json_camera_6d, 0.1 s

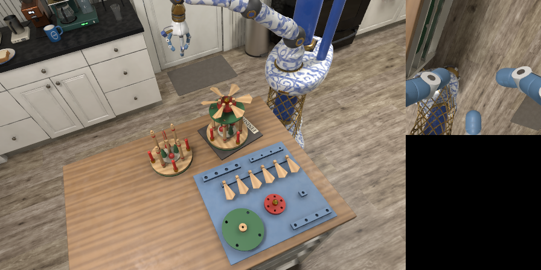R -110 -418 1247, -2 63 77, -27 -75 60, 53, tips 0 -35 147, 30 17 146, -30 17 146. Base. Camera 1033, -8 -61 -79
{"arm": {"position": [-0.110, -0.418, 1.247], "rotation": [-0.962, 0.200, -0.187, -0.273, -0.748, 0.605], "gripper": 0.053, "thumb": [0.000, -0.035, 0.147], "index": [0.030, 0.017, 0.146], "middle": [-0.030, 0.017, 0.146]}, "base": [0.000, 0.000, 0.000]}

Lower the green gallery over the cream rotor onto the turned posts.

{"arm": {"position": [-0.109, -0.418, 1.246], "rotation": [-0.962, 0.200, -0.188, -0.273, -0.749, 0.604], "gripper": 0.053, "thumb": [0.000, -0.035, 0.147], "index": [0.030, 0.017, 0.146], "middle": [-0.030, 0.017, 0.146]}, "base": [0.018, 0.046, -0.047]}
